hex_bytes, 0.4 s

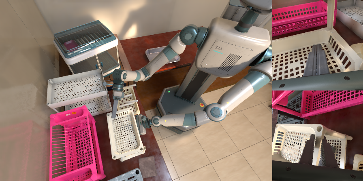R -118 755 307, -14 64 -76, -18 73 66, 16. L -71 901 270, -91 40 -8, -11 -5 99, 0. Camera 952, 3 83 55, 100 -3 0

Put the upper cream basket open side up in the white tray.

7E58027F38007FF7FFFFD7FE7ED801801800800F5F
